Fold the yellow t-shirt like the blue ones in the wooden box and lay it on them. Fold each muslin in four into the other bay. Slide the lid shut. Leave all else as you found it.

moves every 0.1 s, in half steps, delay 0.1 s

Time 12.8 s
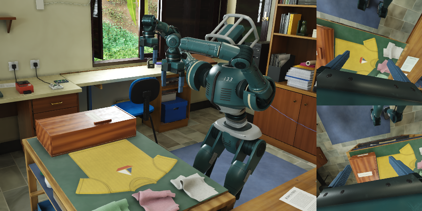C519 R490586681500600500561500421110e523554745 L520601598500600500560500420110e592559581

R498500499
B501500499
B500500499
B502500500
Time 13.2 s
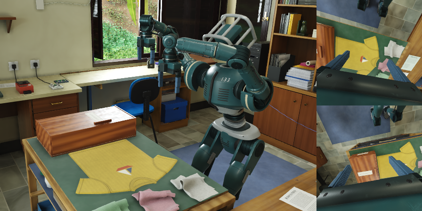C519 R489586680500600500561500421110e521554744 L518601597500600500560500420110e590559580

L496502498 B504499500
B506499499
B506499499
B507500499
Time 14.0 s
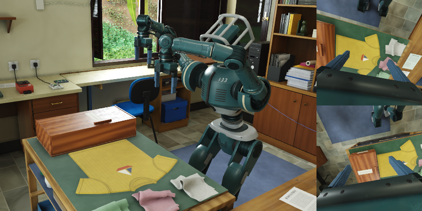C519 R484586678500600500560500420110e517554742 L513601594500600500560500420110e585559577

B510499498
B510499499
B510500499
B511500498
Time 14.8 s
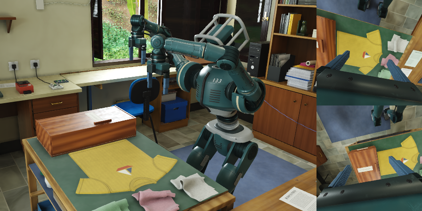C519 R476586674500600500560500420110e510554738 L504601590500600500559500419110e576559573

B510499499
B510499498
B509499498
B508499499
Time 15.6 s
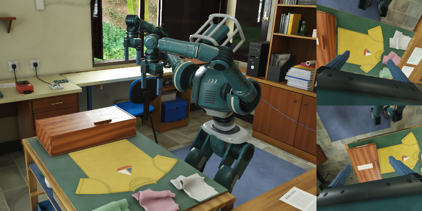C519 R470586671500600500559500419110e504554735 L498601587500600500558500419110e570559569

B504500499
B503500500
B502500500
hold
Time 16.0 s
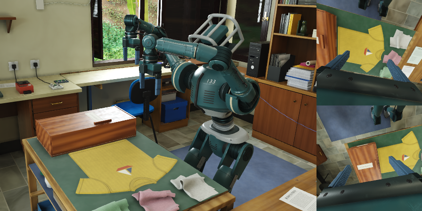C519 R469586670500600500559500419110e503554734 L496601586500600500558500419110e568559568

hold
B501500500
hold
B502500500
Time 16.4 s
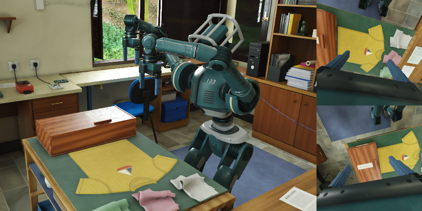C519 R469586670500600500559500419110e503554734 L496601586500600500558500419110e568559568

hold
B502500499
B503499499
B503499500
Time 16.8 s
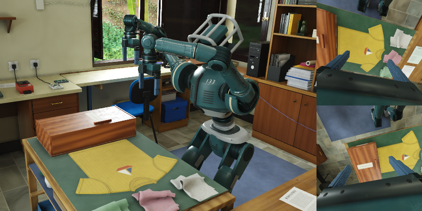C519 R468586670500600500559500419110e503554734 L495601586500600500558500419110e568559568

B503500500
B503500499
B504500499
B504500500
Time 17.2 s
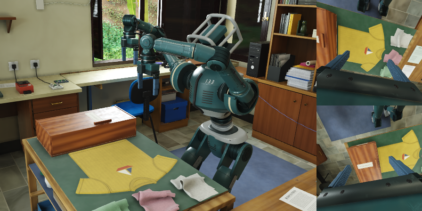C519 R467586670500600500559500419110e501554733 L494601586500600500558500419110e566559567

B505500500
B505499499
B505499499
B505499499
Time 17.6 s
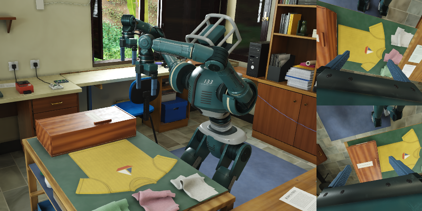C519 R465586669500600500559500419110e499554732 L492601585500600500558500418110e564559566

B505500499
B505500499
B505500499
B497500501
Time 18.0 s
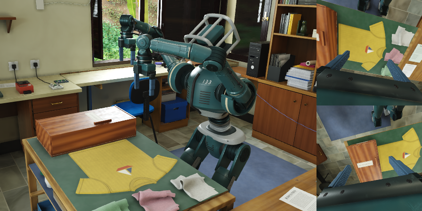C519 R463586668500600500558500419110e498554731 L490601584500600500558500418110e562559565

B489501502
B487501502
hold
hold
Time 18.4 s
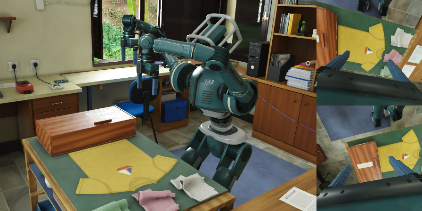C519 R467586670500600500559500419110e501554733 L494601586500600500558500418110e565559567

hold
hold
hold
hold
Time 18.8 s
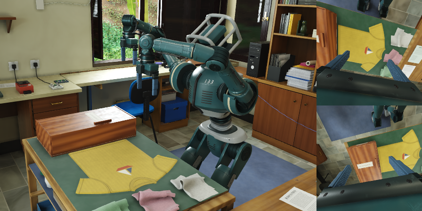C519 R466586670500600500559500419110e501554733 L494601585500600500558500419110e565559567

hold
hold
hold
hold
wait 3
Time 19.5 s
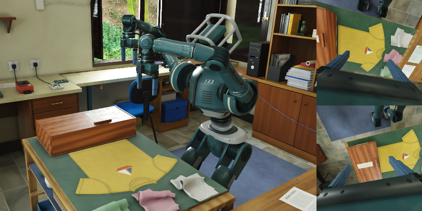C519 R466586669500600500559500419110e501554733 L494601585500600500558500419110e565559567

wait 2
B498500500
B496500501
B495500501
B495501501
B501500500
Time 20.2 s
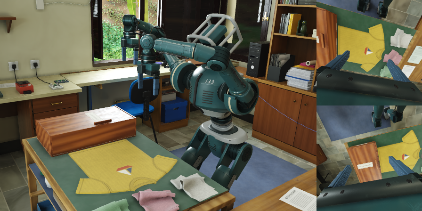C519 R468586670500600500559500419110e502554734 L495601586500600500558500419110e567559568

R501500498498502499500
R499502497495504497500
R501502498489508495500
R508500497483512494500e507506517
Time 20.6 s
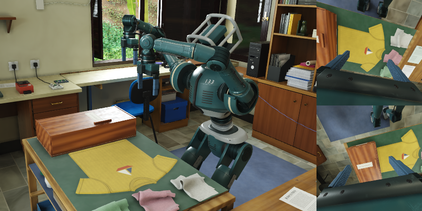C519 R467587669501600498558498418110e501554734 L494601585501600500558500419110e566559567

R508502493477516488500
R507500490471520486500e510514530
R506496488465526480500e512516533
R508490484461530476500e512522538
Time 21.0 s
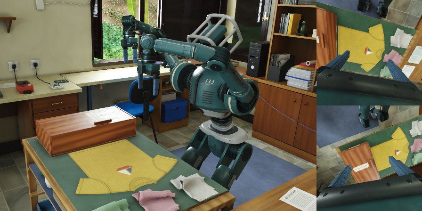C519 R469587668508598481547480414110e503557739 L494601586500600500558500419110e567559567

R508484479454534470500e510530543
R506476479451536464500e510536547
R505466478446540457500e510542547
R497454479443542449500e508548547
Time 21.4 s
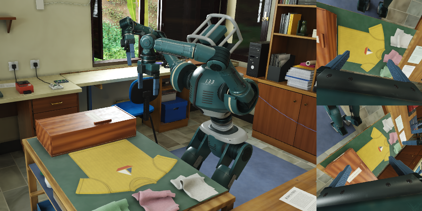C519 R470582664520579443511440421110e506565750 L495601586500600500558500419110e566559567

R489442481438542440500e504554545
R479432487437540430500e501562543
R468426497435538420500e496568538
R454424506436532409500e493570532
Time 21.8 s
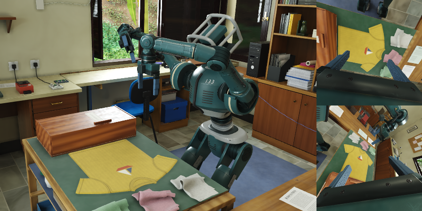C519 R467569660524533409455420460110e506578760 L495601586500600500558500419110e566559567

R439428514437526399500e486578527
R422438521437518390500e480578517
R410456524439510382500e476576508
R400482517442500375500e470580501
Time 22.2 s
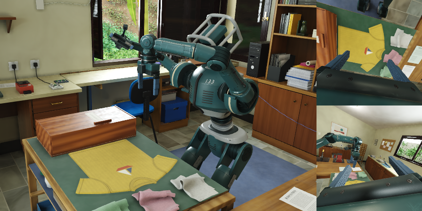C519 R452554664507473404404471501110e503594763 L495601586500600500558500419110e567559567

R394510501446488367500e460574486
R397540477452478364500e455566477
R408570447460468361500e454564468
R430594413467462360500e448554456 Le501498498
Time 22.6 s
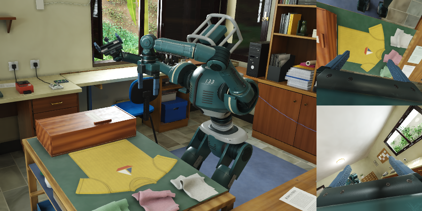C519 R433557664477449417416554490110e496606761 L495601586500600500558500419110e567559567

R457618382478456357500e445540450
R492632357489452353500e443528440 Le500504500
R518638357504456363500e448516438 Le500502500
R536632379516468380500e455504442
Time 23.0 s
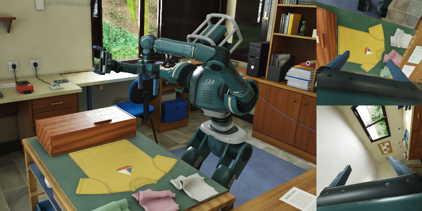C519 R424585636458478412525590465110e482616747 L494601586500600500558500419110e566559567

R541622406525480394500e464496448
R532612436531492404500e470492453
R524602461536500415500e473490455
R516594481538510425500e475486456
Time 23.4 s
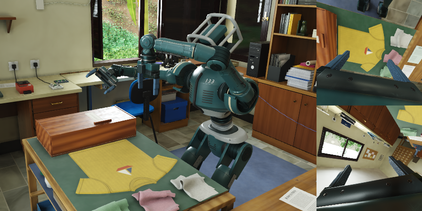C519 R432611618470524408586549484110e475615736 L495601586500600500558500419110e566558567

R511582496539520432500e480484461
R505570512539526441500e481482461
R502562523540530448500
R501554530539534455500
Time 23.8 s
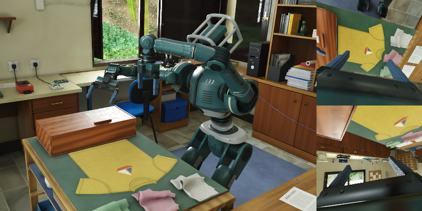C519 R435628619477562424597508478110e471611728 L495601586500600500558500419110e566559567

R501542534538536461500
R501534538535538466500
R501526538532536471500
R503520538530536475500
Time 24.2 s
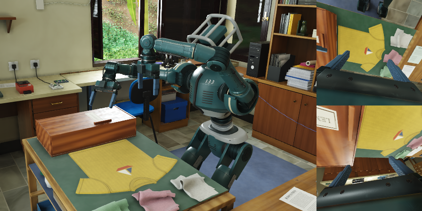C519 R435636625481583447589492455110e469609723 L495601586500600500558500419110e566559567

R503512538530534481500
R504506536528530485500
R503502533522528487500
R503500529519526489500
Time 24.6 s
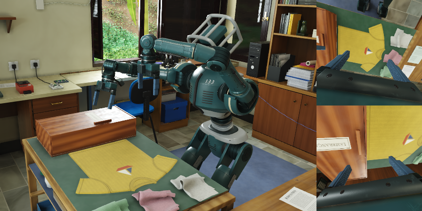C519 R436638634484595474572493431110e468605717 L495601586500600500558500419110e566559567

R503500526517522493500
R502498519515516496500
R502498514510512498500
R502498510505508498500
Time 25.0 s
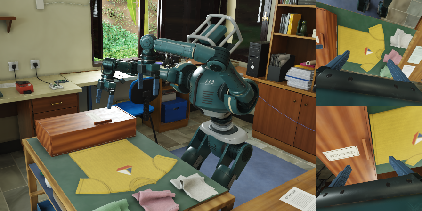C519 R436638639485598487560499420110e467603715 L495601586500600500558500419110e566559567

R502500505504504497500
R500500500503502499500
hold
hold
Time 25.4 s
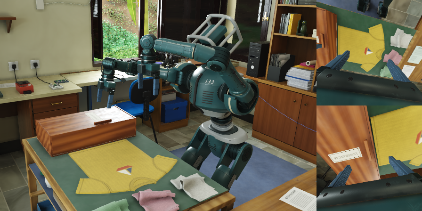C519 R436638640486599490558500418110e467603714 L495601586500600500558500419110e566559567

hold
R500506500500500500493
R500514500500500500480
R497526501
R497532501500500500476
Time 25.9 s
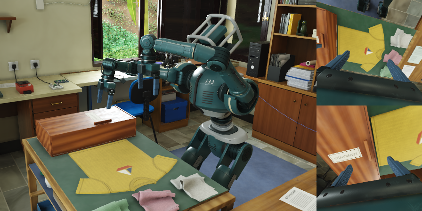C519 R436639640486599490558500418097e467603715 L495601586500600500558500419110e566559567

R497536501e501508507
R497540501500500500475
R497542501
R497542501498500499479
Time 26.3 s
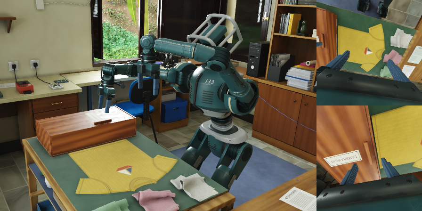C519 R436648640486599490557500418059e467607716 L495601586500600500558500419110e566559567

R496538500
R498532499499498502489
R498526499
R497518501500500500500
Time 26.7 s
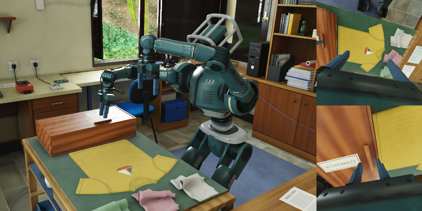C519 R435656640486598490558500419036e467610717 L495601586500600500558500419110e566559567

R499510502
hold
hold
hold
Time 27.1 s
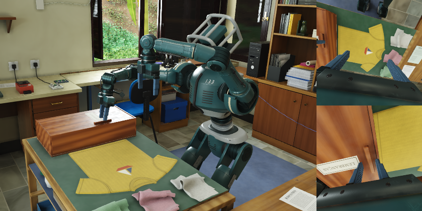C519 R435658641486598490558500418036e467610717 L495601586500600500558500419110e566559567

R498502499
R499508497
R501512498
R500512500
R500510500
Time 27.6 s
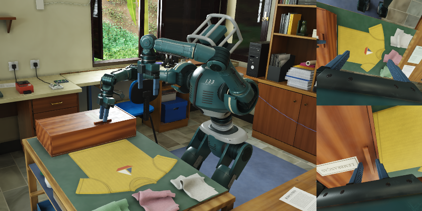C519 R435660640486598490558500418036e467611717 L495601586500600500558500419110e566559567

R498512499
R498512499
R500510500
hold
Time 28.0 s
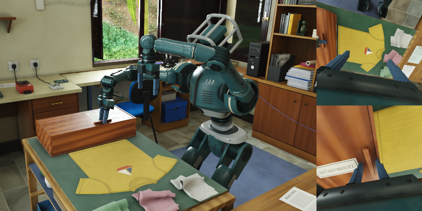C519 R435662640486598490558500418036e467612717 L495601586500600500558500419110e566559567

hold
R500502500500500500472
hold
R500502500
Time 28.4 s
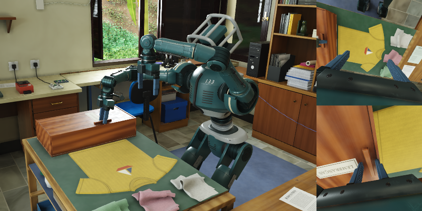C519 R435662640486598489558499418025e467612717 L495601586500600500558500419110e566559567

hold
hold
hold
hold
R500500500500500500494
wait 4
R499500502
R496500504
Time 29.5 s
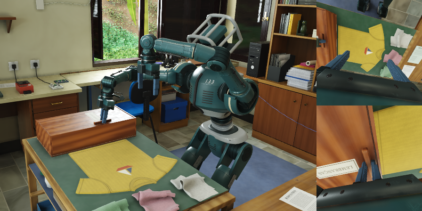C519 R435662640486598490558500419014e467612717 L495601586500600500558500419110e566559567

R494500508
R492500512
R492500512
R493500510
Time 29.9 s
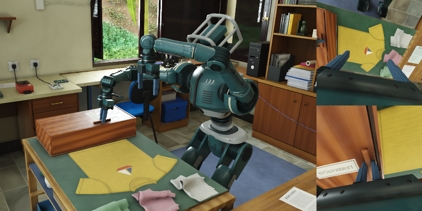C519 R434662642486598490558500419014e468612718 L495601586500600500558500419110e566559567

R493500510
R493500510
R493500510
R493500510
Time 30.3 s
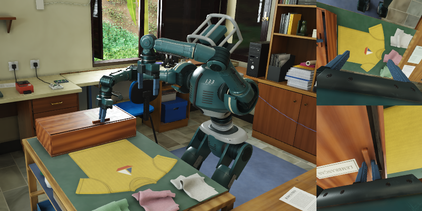C519 R432662644486598490558500419014e468612719 L495601586500600500558500419110e566559567

R493500510
R493500510
R493500510
R493500510
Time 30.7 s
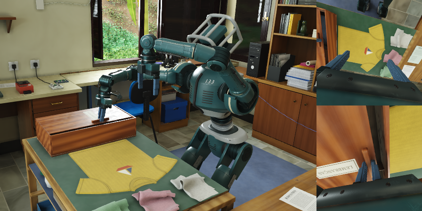C519 R431662646486598490558500419014e468612721 L495601586500600500558500419110e566559567

R493500510
R493500510
R493500510
R493500510e500490504
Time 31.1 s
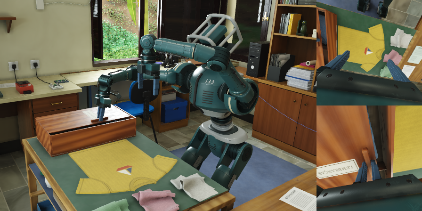C519 R429662648486598490558500419014e469612722 L495601586500600500558500419110e566559567

R493500510e502492505
R493500510
R493500510
R493500510
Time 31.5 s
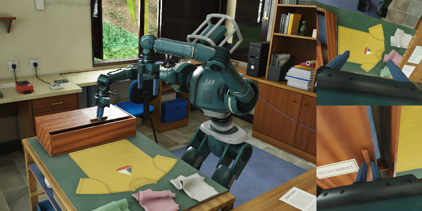C519 R428662650486598490558500419014e469611723 L495601586500600500558500419110e566559567

R493500510
R493500510
R493500510
R493500510
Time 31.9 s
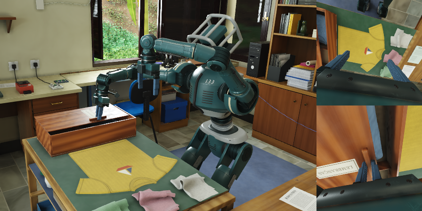C519 R426662652486598490558500419014e469611724 L495601586500600500558500419110e566559567

R493500510
R493498510
R493498510
R493498510
